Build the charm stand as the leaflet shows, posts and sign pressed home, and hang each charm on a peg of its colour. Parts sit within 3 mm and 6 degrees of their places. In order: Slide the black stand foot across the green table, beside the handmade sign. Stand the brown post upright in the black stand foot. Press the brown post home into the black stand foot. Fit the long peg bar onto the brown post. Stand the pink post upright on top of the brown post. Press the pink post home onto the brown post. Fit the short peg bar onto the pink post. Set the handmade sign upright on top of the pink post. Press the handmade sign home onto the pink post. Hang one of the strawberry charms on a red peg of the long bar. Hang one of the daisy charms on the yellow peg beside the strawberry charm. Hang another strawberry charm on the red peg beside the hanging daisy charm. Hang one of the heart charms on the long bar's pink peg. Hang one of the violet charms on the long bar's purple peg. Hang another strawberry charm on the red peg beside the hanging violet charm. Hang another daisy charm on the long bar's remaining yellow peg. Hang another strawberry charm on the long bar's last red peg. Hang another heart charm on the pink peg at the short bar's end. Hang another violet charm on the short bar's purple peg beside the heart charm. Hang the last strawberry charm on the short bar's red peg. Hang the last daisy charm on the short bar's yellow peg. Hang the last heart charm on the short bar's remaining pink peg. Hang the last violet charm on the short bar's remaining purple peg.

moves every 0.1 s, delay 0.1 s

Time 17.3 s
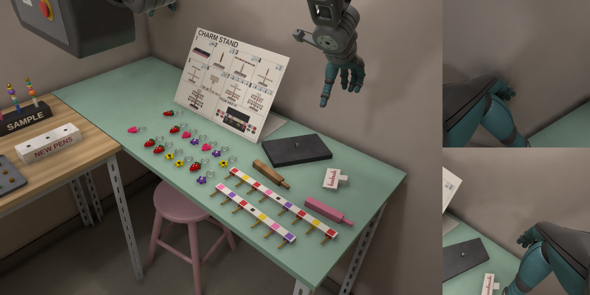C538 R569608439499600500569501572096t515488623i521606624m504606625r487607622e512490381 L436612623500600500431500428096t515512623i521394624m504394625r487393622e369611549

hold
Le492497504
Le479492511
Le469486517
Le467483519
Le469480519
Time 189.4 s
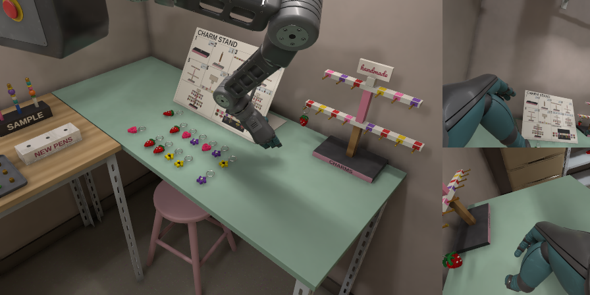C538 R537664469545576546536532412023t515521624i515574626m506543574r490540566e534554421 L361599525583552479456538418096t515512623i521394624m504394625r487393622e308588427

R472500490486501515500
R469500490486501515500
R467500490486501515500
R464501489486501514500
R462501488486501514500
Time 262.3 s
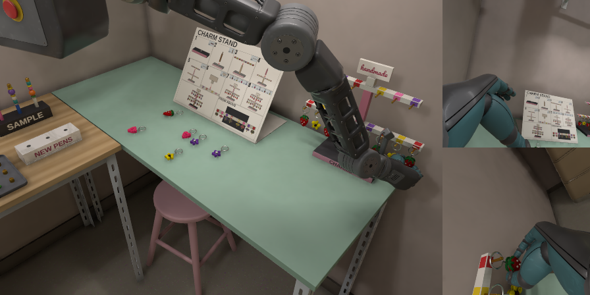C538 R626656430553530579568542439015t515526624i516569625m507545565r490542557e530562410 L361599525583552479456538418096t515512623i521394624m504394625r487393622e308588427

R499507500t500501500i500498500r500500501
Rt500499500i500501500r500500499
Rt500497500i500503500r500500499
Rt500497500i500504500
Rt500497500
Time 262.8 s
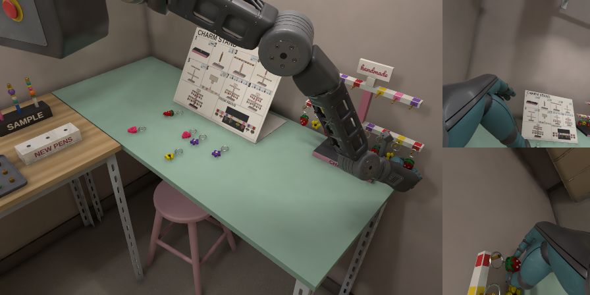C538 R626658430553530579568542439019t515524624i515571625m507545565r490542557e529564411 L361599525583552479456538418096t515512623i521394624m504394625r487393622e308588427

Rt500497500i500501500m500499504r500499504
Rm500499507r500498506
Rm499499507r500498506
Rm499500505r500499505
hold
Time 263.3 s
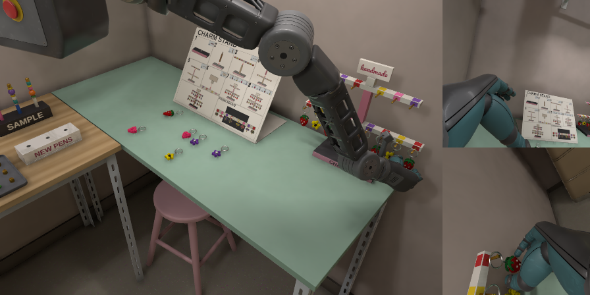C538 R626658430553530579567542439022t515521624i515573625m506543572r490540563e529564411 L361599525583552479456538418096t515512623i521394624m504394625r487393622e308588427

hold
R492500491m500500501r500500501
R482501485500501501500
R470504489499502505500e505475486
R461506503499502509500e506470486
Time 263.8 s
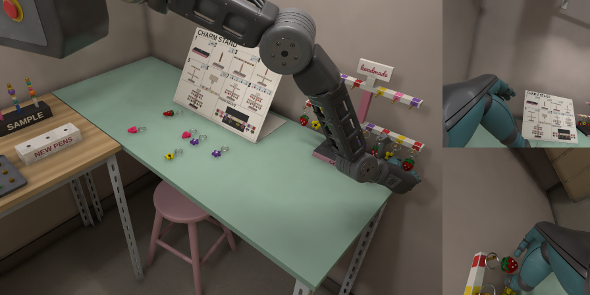C538 R621659426554530579566542438022t515521624i515573625m506543574r490540566e531559408 L361599525583552479456538418096t515512623i521394624m504394625r487393622e308588427

R453508516498503513500
R448509522497503515500
R446508526496502515500
R447506527496501514500
R448505528496501514500
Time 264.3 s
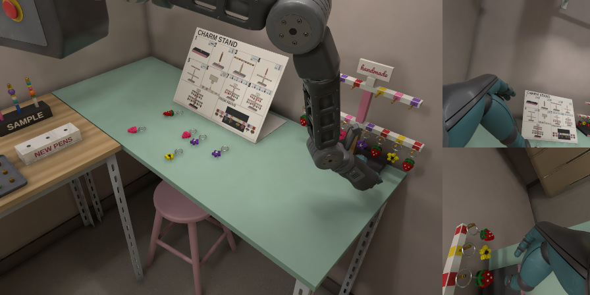C538 R596663434549546574552552433022t515521624i515573625m506543574r490540566e531546400 L361599525583552479456538418096t515512623i521394624m504394625r487393622e308588427

R448504528495501513500
R447504528495500512500
R448503528494500512500
R448502528494499511500
R449501529494499511500
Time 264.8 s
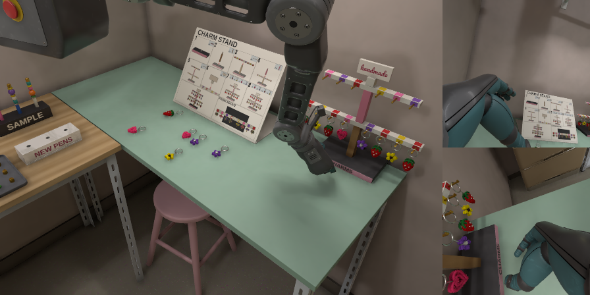C538 R569665448539562568539556427022t515521624i515573625m506543574r490540566e531542398 L361599525583552479456538418096t515512623i521394624m504394625r487393622e308588427

R448501529493499510500
R448500529492499509500
R448500528492498509500
R448500528492498509500e505510521
R448499528491498508500e506511528
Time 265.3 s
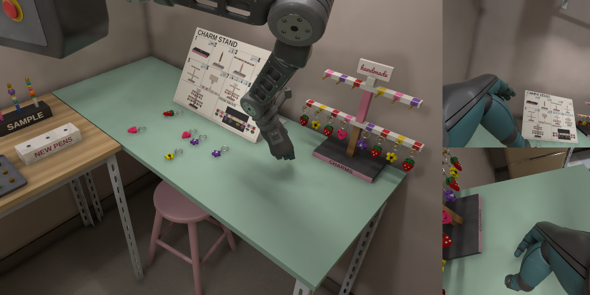C538 R542666462526576560532552421022t515521624i515573625m506543574r490540566e533546404 L361599525583552479456538418096t515512623i521394624m504394625r487393622e308588427

R447499529491498508500
R447499528490498507500
R447499527489498507500
R447499527489498506500
R446499527488498506500
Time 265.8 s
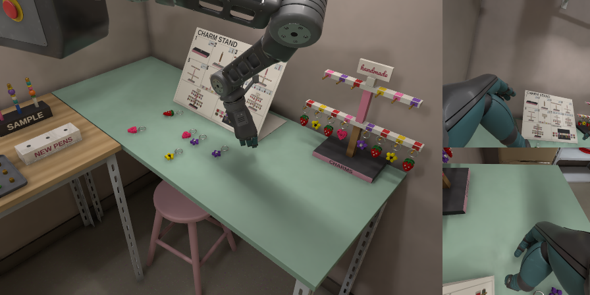C538 R515666475514588546529541414022t515521624i515573625m506543574r490540566e534555423 L361599525583552479456538418096t515512623i521394624m504394625r487393622e308588427

R446499526487498506500
R446499525486498506500
R445499524486498505500
R444500523485498504500e476522557
R443500522484498504500e470522557
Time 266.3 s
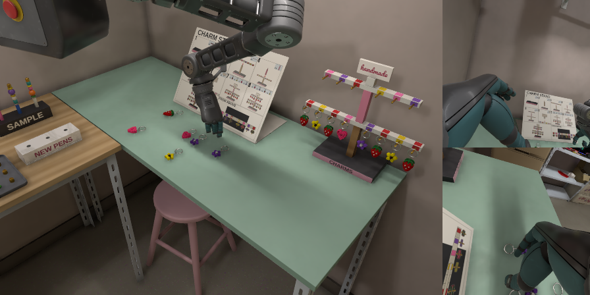C538 R488665487504597525529523407022t515521624i515573625m506543574r490540566e527566450 L361599525583552479456538418096t515512623i521394624m504394625r487393622e308588427

R446500520483498503500
R454501515485499502500
R465502510489499502500
R481501506494499501500
hold
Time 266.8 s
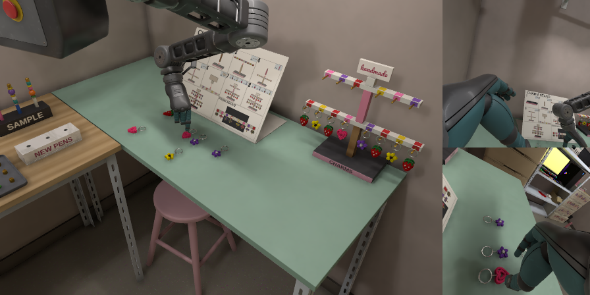C538 R464666494500600501531501405023t515521624i515573625m506543574r490540566e512575468 L361599525583552479456538418096t515512623i521394624m504394625r487393622e308588427

hold
hold
hold
R503508501
R506516502
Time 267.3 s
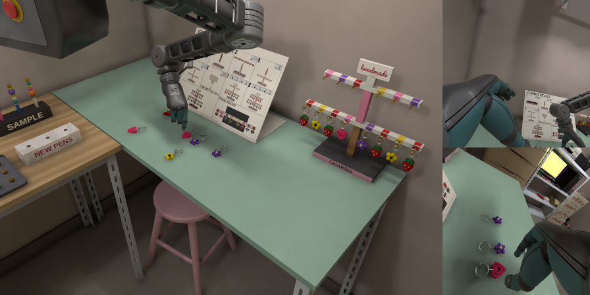C538 R464666494500600500531500405023t515521624i515573625m506543574r490540566e512575468 L361599525583552479456538418096t515512623i521394624m504394625r487393622e308588427

R507522502
R506522502
R504519502
R502515501
hold
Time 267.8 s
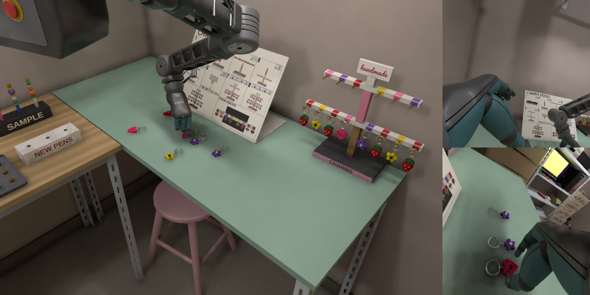C538 R467676495500600500532500405023t515521624i515573625m506543574r490540566e509579469 L361599525583552479456538418096t515512623i521394624m504394625r487393622e308588427

R501503500
R500500500
Rt500505500i500490500
hold
Rt500505500i500495500
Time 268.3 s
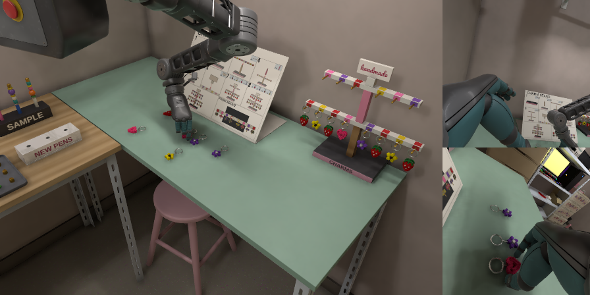C538 R467677495500600500532500405016t515524625i515567626m506543574r490540566e508579469 L361599525583552479456538418096t515512623i521394624m504394625r487393622e308588427

Rt500501500
Rt501506498i501493498m500500499r500500499
Rt501511497i501487496m500500497r500500497
Rt501514497i502485496
Rt501514497m500500497r500500497
Rm500500497r500500497
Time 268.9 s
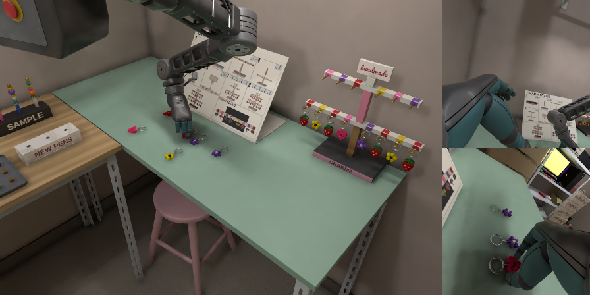C538 R467677495500600500531500405014t515525624i516565625m506543571r490540563e508579469 L361599525583552479456538418096t515512623i521394624m504394625r487393622e308588427

Rm500500497r500500497
Rm500500497r500500497
hold
Rm500500497r500501497
R500498500
R502490500m500500497
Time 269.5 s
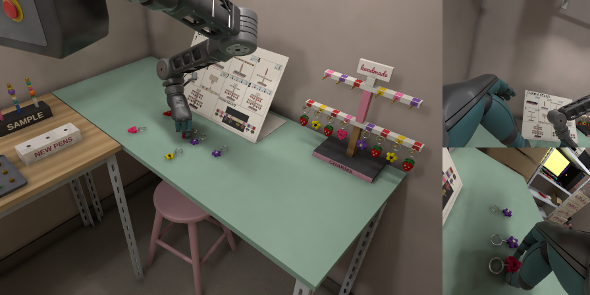C538 R467677495500600500531500405014t515525624i516565625m506544566r490541558e509579469 L361599525583552479456538418096t515512623i521394624m504394625r487393622e308588427

R505481500502500498500m500501498r500501499
R514476499506500494500
R522476497510500491500
R530476495513500488500m500501499r500502499e524478485
R534477494514500487500e524477483
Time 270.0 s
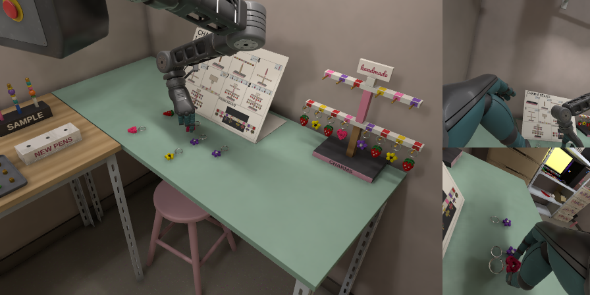C538 R473668494509599510532507405015t515525624i516565625m506545563r490542556e517572464 L361599525583552479456538418096t515512623i521394624m504394625r487393622e308588427

R535478493514500487500
R536479491514500487500
R537479490514500486500
R538480489514500486500
R538481488514500487500
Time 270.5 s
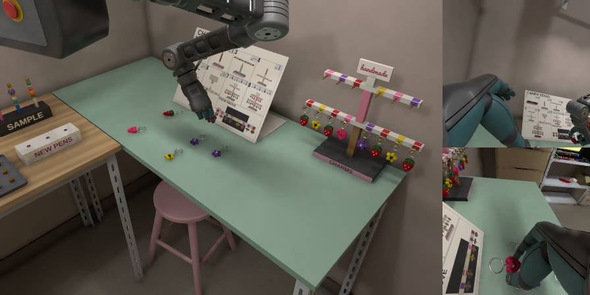C538 R493656491531589534535523409015t515525624i516565625m506545562r490544555e527562452 L361599525583552479456538418096t515512623i521394624m504394625r487393622e308588427

R539481487514500487500
R541482486515500486500
R542483485515500486500
R542483484514500486500
R543483485514500486500
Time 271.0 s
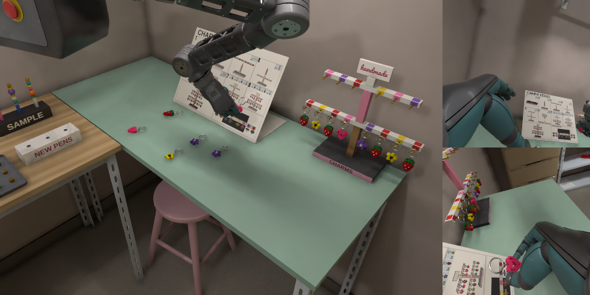C538 R514646485549568554542536417015t515525624i516565625m506545562r490544555e534555435 L361599525583552479456538418096t515512623i521394624m504394625r487393622e308588427

R544483485514500487500
R545483485514500487500e502488457
R546483484514500486500e499490459
R546484485515500486500e497491461
R546483486515500486500e496491466
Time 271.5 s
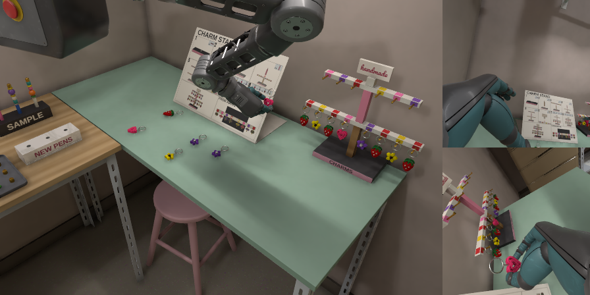C538 R537636478561540568552544427015t515525624i516565625m506545562r490544555e535549414 L361599525583552479456538418096t515512623i521394624m504394625r487393622e308587427

R547482486514500486500
R548482488514500487500
R547482490513500487500
R539485492511500489500
R528488494508500492500
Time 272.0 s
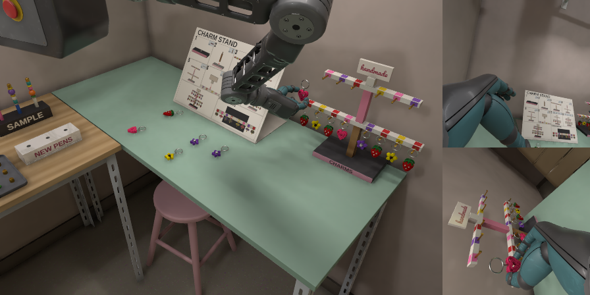C538 R560626473567508574563548438015t515525624i516565625m506545562r490544555e533544403 L361599525583552479456538418096t515512623i521394624m504394625r487393622e308588427

R515494497505500496500
hold
R500500500t502514496i501487496
hold
hold
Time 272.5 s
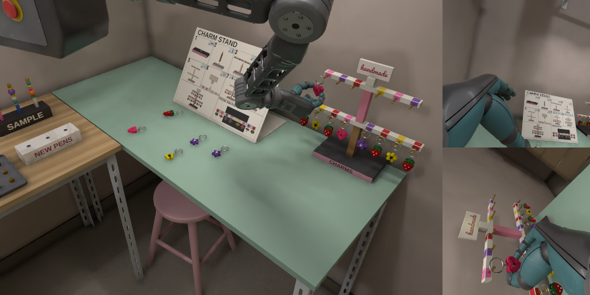C538 R566624472567500574565548441015t515525624i515565625m506545562r490544555e533544402 L361599525583552479456538418096t515512623i521394624m504394625r487393622e308588427

R503500503501500501500
R506501507503500503500
R509500510
R510500512
R510501512
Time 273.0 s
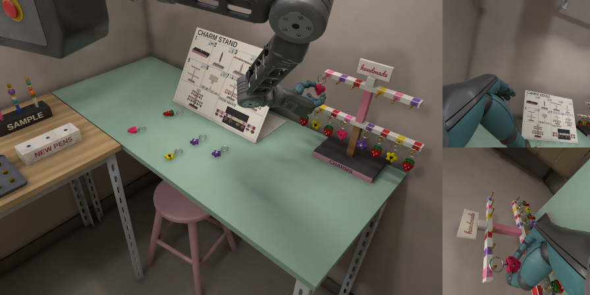C538 R569624474567500574564551442015t515525624i515565625m506545562r490544555e533544403 L361599525583552479456538418096t515512623i521394624m504394625r487393622e308588427

R509504510
R506507505
R502509502t501510498i502490498
Rt500504499i500497499
R499503500t500499500i500501500
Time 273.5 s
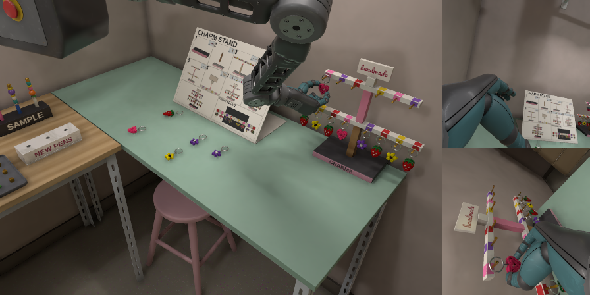C538 R571627478567500574564551443015t515525624i515566625m506545562r490544555e534546407 L361599525583552479456538418096t515512623i521394624m504394625r487393622e308588427

Rt500497500i500503500
Rt500495500i500504500
hold
Rt500499500i500504500m500499504r500498503
Rm500499506r500497506
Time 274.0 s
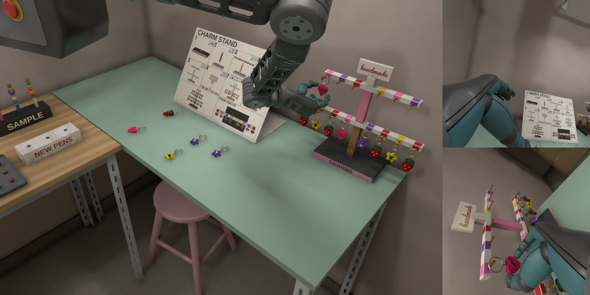C538 R571627478567500574564551442023t515520624i515571625m506545563r490544556e534546407 L361599525583552479456538418096t515512623i521394624m504394625r487393622e308588427

Rm500500506r500498507
Rm500500506r500499506
Rt500499500m500499505r500499504
Rm500499504r500500503
Rm500500502
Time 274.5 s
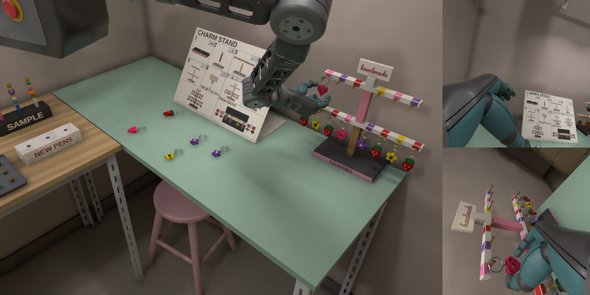C538 R571627478567500574564551442023t515521624i515573625m506544572r490540565e534546407 L361599525583552479456538418096t515512623i521394624m504394625r487393622e308588427

Rr500500501
R496500495m500500501
R489500487
R482506482498500503500
R478515484494500507500
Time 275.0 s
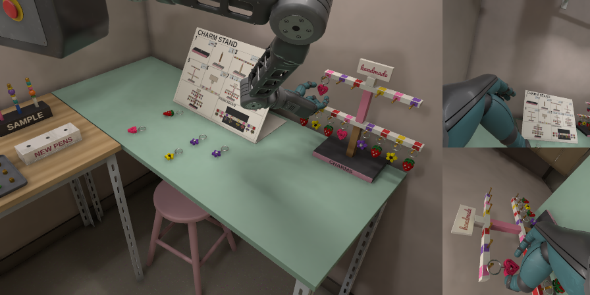C538 R568628474567501574563552442023t515520624i515573625m506543574r490540566e533545405 L361599525583552479456538418096t515512623i521394624m504394625r487393622e308588427

R477523489491500511500
R478527493489500514500
R479529495487500515500
R478529496487500515500
R477528497487500515500
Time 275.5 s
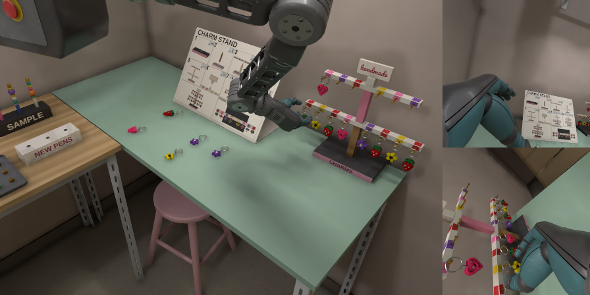C538 R556642469564530571551552432023t515520624i515573625m506543574r490540566e533546405 L361599525583552479456538418096t515512623i521394624m504394625r487393622e308588427

R477526498487499516500
R477524498487499516500
R476523499486499515500e503502512
R474521500486499515500
R473519501486499515500
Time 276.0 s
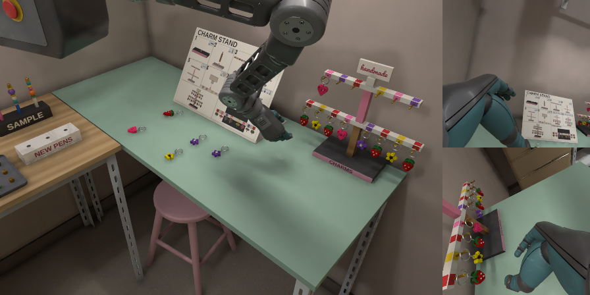C538 R544655468551561561539547421023t515520624i515573625m506543574r490540566e534548410 L361599525583552479456538418096t515512623i521394624m504394625r487393622e308588427

R472518500486499515500
R471516501486499514500
R470514503486499514500
R469512503486499514500
R467510503485498514500
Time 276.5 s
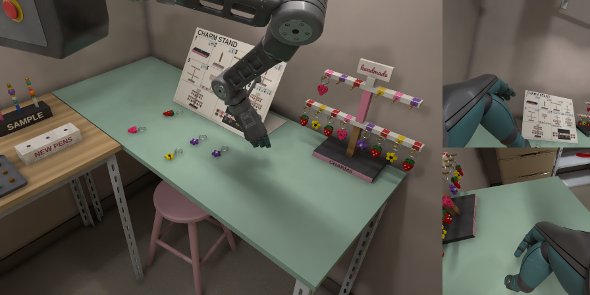C538 R528664468531584544530535411023t515520624i515573625m506543574r490540566e535551419 L361599525583552479456538418096t515512623i521394624m504394625r487393622e308588427

R464508503485498514500
R462506503484498513500
R460504503484499512500e497510532
R457502503484499512500
R454499504483499511500
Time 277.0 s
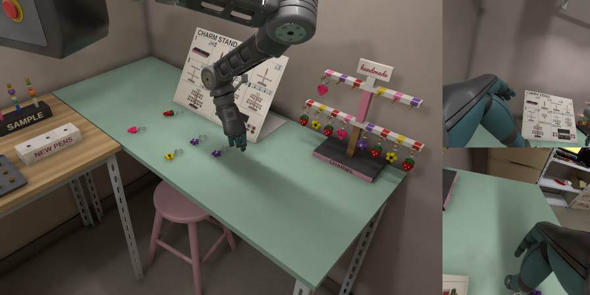C538 R508667468510598519527516405023t515520624i515573625m506543574r490540566e533556433 L361599525583552479456538418096t515512623i521394624m504394625r487393622e308588427

R456498502484499509500
R462497501487499507500
R475497500492499504500
R489498500
R498499500499500500500
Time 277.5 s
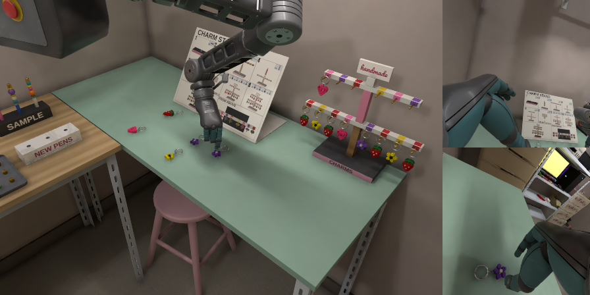C538 R491666468500600500528500404023t515520624i515573625m506543574r490540566e530562444 L361599525583552479456538418096t515512623i521394624m504394625r487393622e308588427

hold
R500500500
R500502500
R502508501
R505516501
R506521502
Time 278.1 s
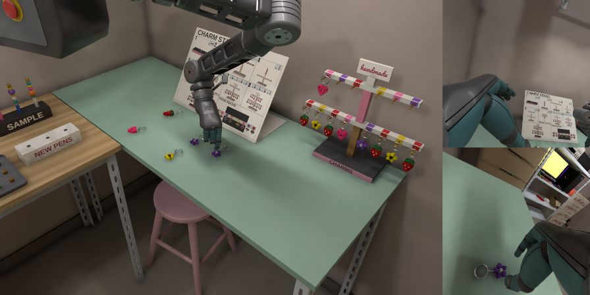C538 R492669468500600500528500404023t515520624i515573625m506543574r490540566e529563445 L361599525583552479456538418096t515512623i521394624m504394625r487393622e308588427

R506523501500501500500
R504520501
R502515501
R500508501
hold
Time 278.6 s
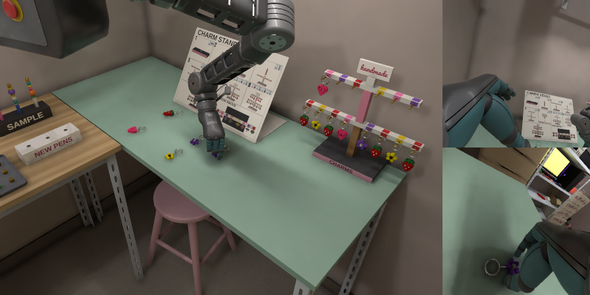C538 R494677469500600500527500404023t515520624i515573625m506543574r490540566e527567447 L361599525583552479456538418096t515512623i521394624m504394625r487393622e308588427

hold
Rt500511500i501490500
Rt500503500i501496500
Rt500508499i501490498m500500498r500500498
Rt501512497i502485496m500500497r500500497
Rt501514497m500500497r500500497
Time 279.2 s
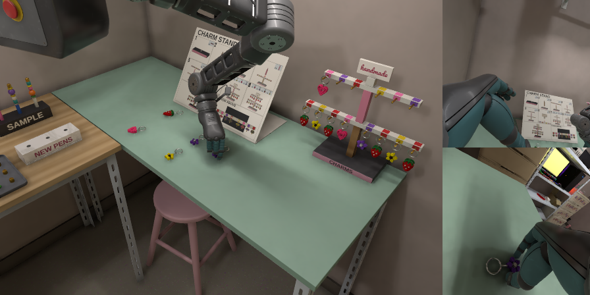C538 R494677469501600500527500404015t515526624i515569625m506543573r490540565e527568447 L361599525583552479456538418096t515512623i521394624m504394625r487393622e308588427

Rm500500497r500500497
Rm500500497r500500497
Rm500500497r500500497
Rm500500497r500500497
R500499500
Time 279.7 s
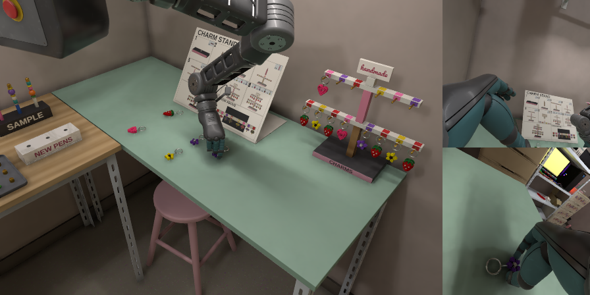C538 R494677469500600500527500404014t515526624i516568625m506543568r490540560e527568447 L361599525583552479456538418096t515512623i521394624m504394625r487393622e308588427

R501490500501500500500m500500497r500501497
R502480500502500498500e507487495
R508477500505500493500
R512479501509499489500m500501498r500501499
R516481500511500487500
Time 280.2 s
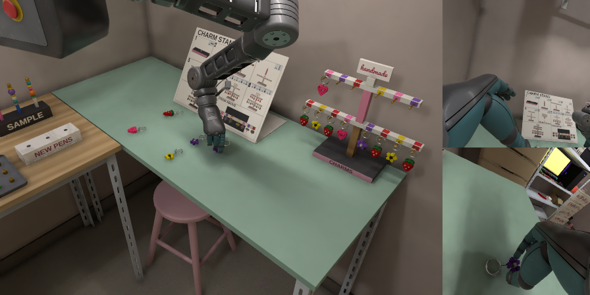C538 R496670469506600505527503404014t515526624i516568625m507544564r490541557e530562444 L361599525583552479456538418096t515512623i521394624m504394625r487393622e308588427

R519481500512500486500
R521482500512500485500
R522482500513499485500
R523482499513499485500
R526482498513499485500
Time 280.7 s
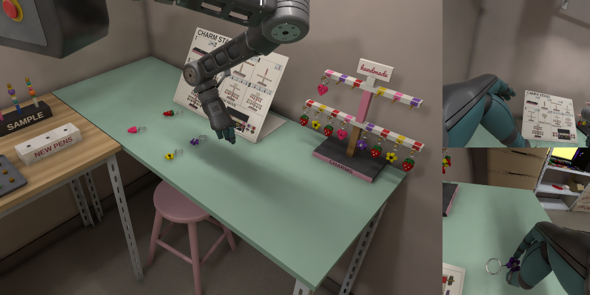C538 R507661470530592526530517406015t515526624i516568625m506544563r490542556e533557435 L361599525583552479456538418096t515512623i521394624m504394625r487393622e308588427

R527482498513499485500
R529482498513499485500
R531482497513499485500
R532482496513499485500e501494472
R534482495513498486500
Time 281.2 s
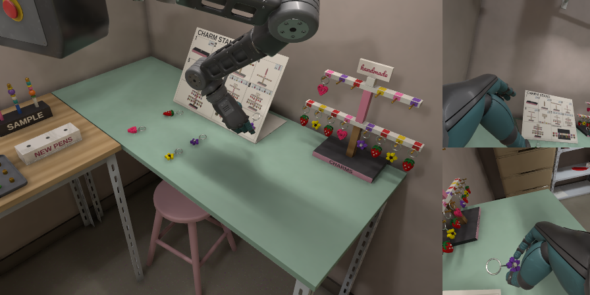C538 R522651470550573546538529412015t515526624i516568625m506544563r490542556e535552424 L361599525583552479456538418096t515512623i521394624m504394625r487393622e308588427

R536483495514498486500
R538482496514498486500
R540482495514498486500
R541482494514498486500t502513496m500501500r500501500
R542481493515498487500
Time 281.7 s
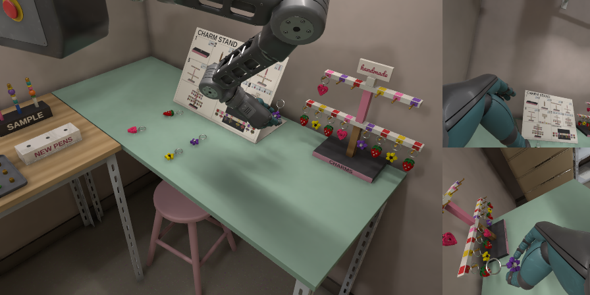C538 R542641468563546562549539422015t515526624i516568625m506544563r490542556e534547410 L361599525583552479456538418096t515512623i521394624m504394625r487393622e308588427

R544481493515498487500
R545480493515498488500
R546480493515498488500
R545480493515498489500
R539483493513499491500
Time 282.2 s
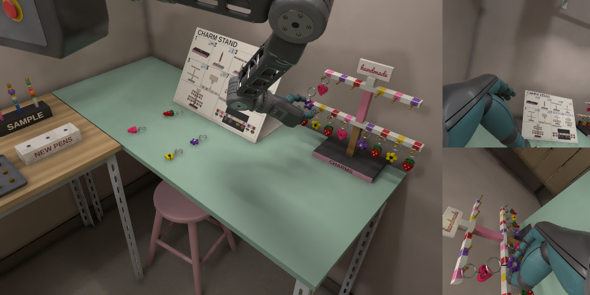C538 R564630466567514573561546435015t516527624i516568625m506545563r490543556e532542399 L361599525583552479456538418096t515512623i521394624m504394625r487393622e308588427

R529487495510499493500
R515493498
R505497499
hold
hold
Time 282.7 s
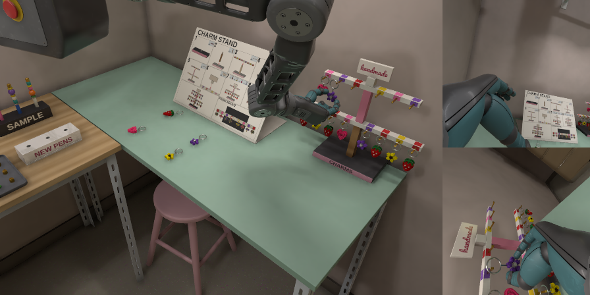C538 R574624464567500574565548441015t516527624i516568625m506545563r490543556e531541397 L361599525583552479456538418096t515512623i521394624m504394625r487393622e308588427

hold
R504502505501500500500
R507503509502500501500
R510502512
R510501512
R509502511
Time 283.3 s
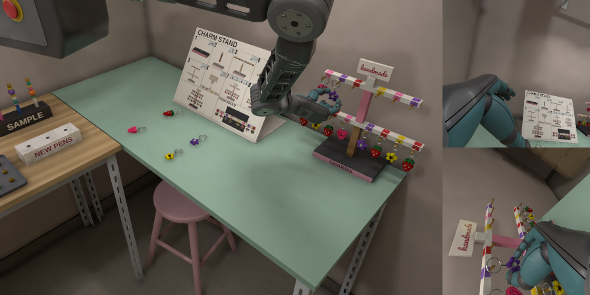C538 R577625467567499574565550442015t516527624i516568625m506545563r490543556e532542400 L361599525583552479456538418096t515512623i521394624m504394625r487393622e308588427

R508504509
R504506505
R502508502t501509498i501491498
R500506499t500503499i500497499
R500503499t500499500i500501500
